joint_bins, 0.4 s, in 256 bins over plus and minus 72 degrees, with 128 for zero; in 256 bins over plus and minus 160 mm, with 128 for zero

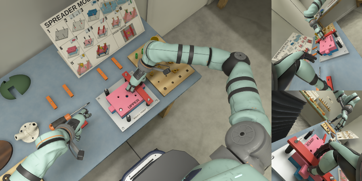R joints 48 58 -50 95 124 -75 -36, 451 -185 70, -1 3 -100, -1 100 3, 35, tips 13 15 105, 18 62 105, 3 63 105. L joints 74 62 -72 118 88 -56 33, 436 86 147, 0 0 -100, -52 85 0, 81, tips 12 10 103, 18 -89 104, 3 -88 105. Torso joints 300. Base. Camera 191 33 959, 27 -22 -94, -64 -77 0

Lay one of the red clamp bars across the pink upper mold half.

128 128 128 128 128 128 128 139 128 126 128 128 130 129 128 131 128 121 130 127 131 101 120 172 170 128 118 128 128 141 128 128 141 128 128 128 128 128
